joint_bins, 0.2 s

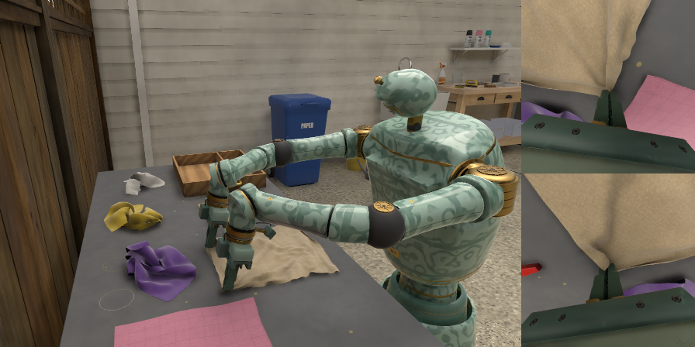R joints 102 15 -83 57 104 -99 73, 718 -123 18, 23 0 -97, 0 100 0, 3. L joints 103 10 -83 54 104 -99 74, 717 89 21, 23 0 -97, 1 100 0, 2. Torso joints 164. Base. Camera 886 816 563, -31 -89 -33, -94 33 0

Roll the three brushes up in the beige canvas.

128 128 128 129 128 128 128 8 128 127 128 127 128 128 127 7 128 128 128 128
